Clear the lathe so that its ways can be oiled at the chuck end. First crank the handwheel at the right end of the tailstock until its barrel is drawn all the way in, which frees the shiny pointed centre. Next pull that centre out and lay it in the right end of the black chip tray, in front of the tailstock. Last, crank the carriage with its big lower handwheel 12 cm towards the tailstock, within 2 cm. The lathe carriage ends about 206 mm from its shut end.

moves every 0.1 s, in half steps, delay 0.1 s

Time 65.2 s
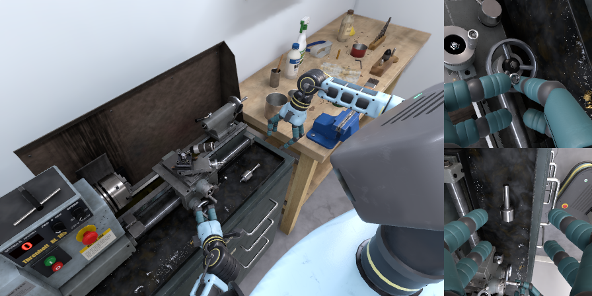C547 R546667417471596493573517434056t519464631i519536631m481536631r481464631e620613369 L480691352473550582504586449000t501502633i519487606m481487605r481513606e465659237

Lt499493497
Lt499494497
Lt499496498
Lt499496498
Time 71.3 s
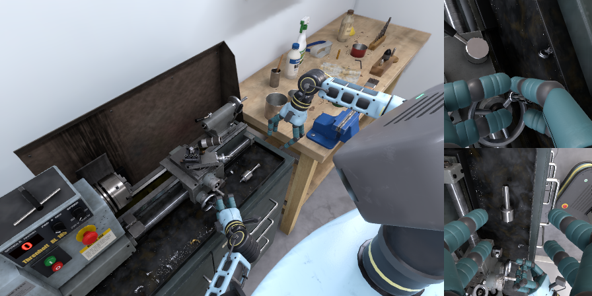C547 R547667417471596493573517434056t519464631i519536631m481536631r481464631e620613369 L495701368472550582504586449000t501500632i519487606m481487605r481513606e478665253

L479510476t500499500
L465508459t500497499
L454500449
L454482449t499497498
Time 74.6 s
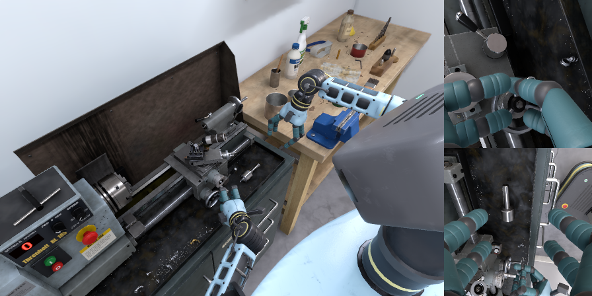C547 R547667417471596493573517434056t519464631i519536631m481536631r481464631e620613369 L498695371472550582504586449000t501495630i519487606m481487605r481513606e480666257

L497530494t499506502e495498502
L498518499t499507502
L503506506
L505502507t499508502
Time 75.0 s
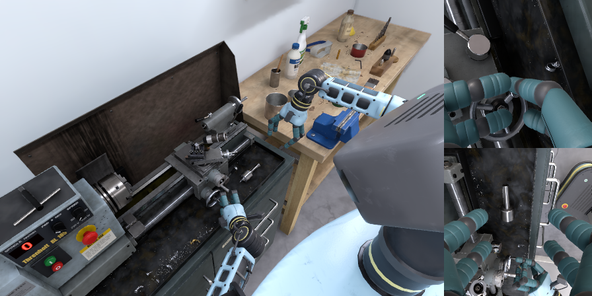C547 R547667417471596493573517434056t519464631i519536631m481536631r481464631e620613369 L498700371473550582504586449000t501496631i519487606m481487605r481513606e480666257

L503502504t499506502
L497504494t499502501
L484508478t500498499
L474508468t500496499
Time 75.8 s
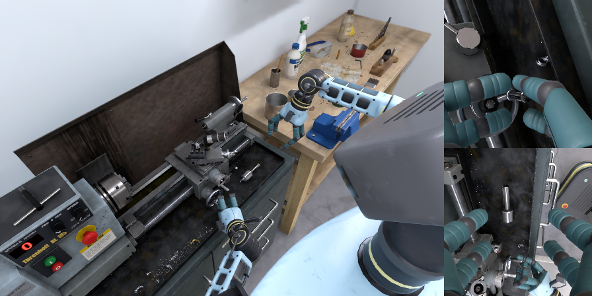C547 R547667417471596493573517434056t519464631i519536631m481536631r481464631e620613369 L496703369473550582504586449000t502502634i519487606m481487605r481513606e478665254

hold
hold
Lt498495497
L499494497
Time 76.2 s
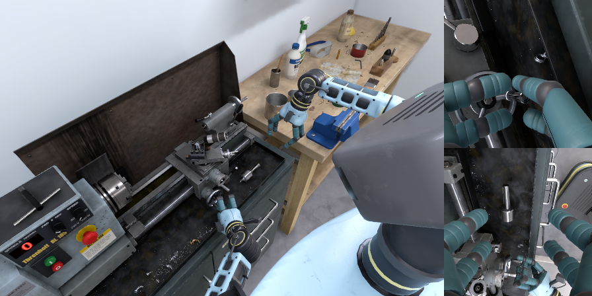C547 R547667417471596493573517434056t519464631i519536631m481536631r481464631e620613369 L495703368473550582504586449000t502502634i519487606m481487605r481513606e478665254

L506494501t498495497
L516492504
L530488491t499498498
L537480472t500501500
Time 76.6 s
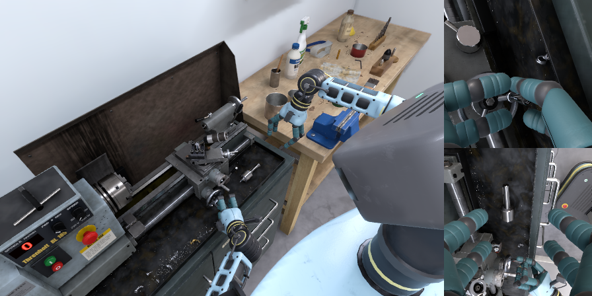C547 R547667417471596493573517434056t519464631i519536631m481536631r481464631e620613369 L496702369473550582504586449000t501497632i519487606m481487605r481513606e479665255

L530460446t500503501
L515442424
L497426410e470488428
L485418402e463482424
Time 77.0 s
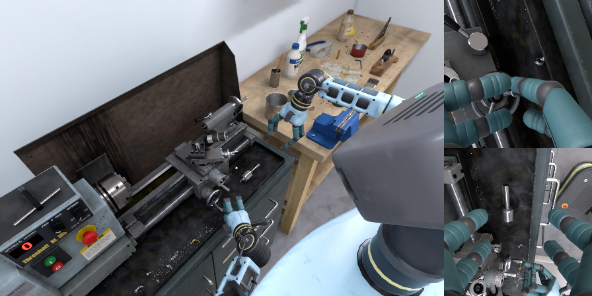C547 R547667417471596493573517434056t519464631i519536631m481536631r481464631e620613369 L501697363473550582504586449000t501499632i519487606m481487605r481513606e480665250

L480414404e460478425
L482418409e464474430
L484432426e470476444
L488450444
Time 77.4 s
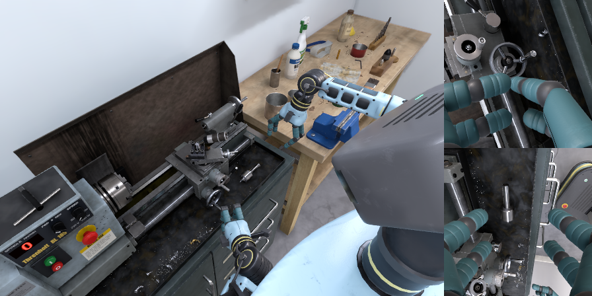C547 R547667417471596493573517434056t519464631i519536631m481536631r481464631e620613369 L499685348473550582504586449000t501499632i519487606m481487605r481513606e474662238

L492470467
L496486482
hold
hold
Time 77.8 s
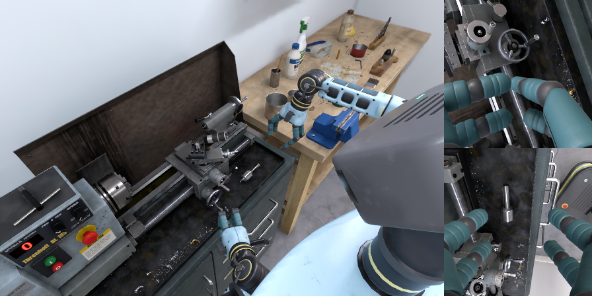C547 R547667417471596493573517434056t519464631i519536631m481536631r481464631e620613369 L498678341473550582504586449000t501499632i519487606m481487605r481513606e471660232

hold
hold
hold
L497500496
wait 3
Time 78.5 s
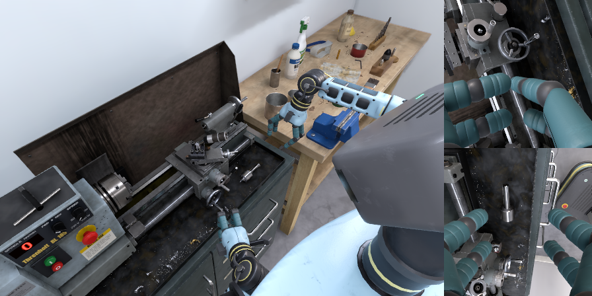C547 R547667417471596493573517434056t519464631i519536631m481536631r481464631e620613369 L497678341473550582504586449000t501499632i519487606m481487605r481513606e471660232

hold
hold
hold
hold
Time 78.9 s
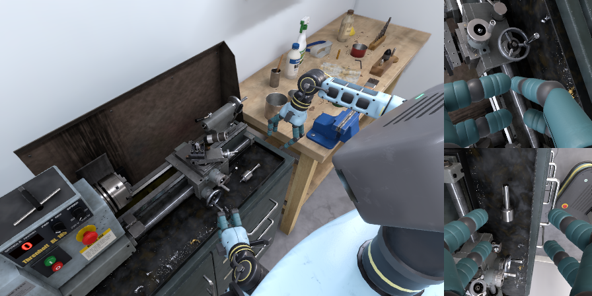C547 R547667417471596493573517434056t519464631i519536631m481536631r481464631e620613369 L497678341473550582504586449000t501499632i519487606m481487605r481513606e471660232

hold
hold
hold
hold
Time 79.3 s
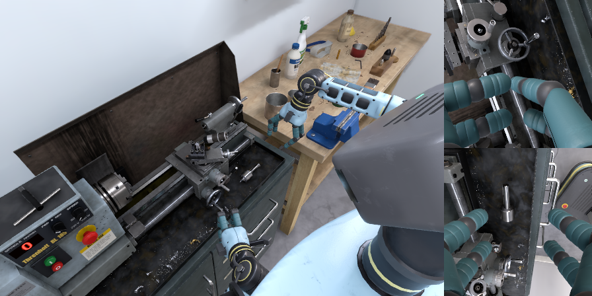C547 R547667417471596493573517434056t519464631i519536631m481536631r481464631e620613369 L497678341473550582504586449000t501499632i519487606m481487605r481513606e471660232

done
